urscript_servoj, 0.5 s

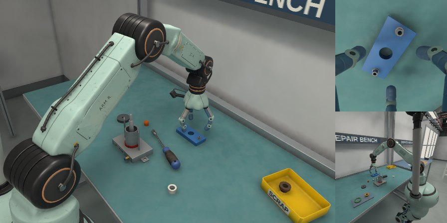R joints -10 41 78 -2 54 14, 572 102 915, 0 0 -100, 100 -5 0, 83, tips 0 -49 146, 42 25 147, -43 25 146. Torso joints 277. Base. Camera -145 -513 1591, 57 61 -55, 74 -67 3
servoj([-0.1741, 0.7150, 1.3602, -0.0349, 0.9353, 0.2431])
rq_move(106)
set_thumb([0.000, -0.049, 0.146])
set_index([0.042, 0.025, 0.147])
set_middle([-0.043, 0.025, 0.146])
set_torso([0.277])
set_base([0.000, 0.000, 0.0000])

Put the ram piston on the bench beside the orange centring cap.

servoj([-0.2432, 0.4861, 1.5805, -0.0455, 0.9472, 0.3174])
rq_move(184)
set_thumb([0.000, -0.026, 0.147])
set_index([0.022, 0.013, 0.147])
set_middle([-0.024, 0.013, 0.146])
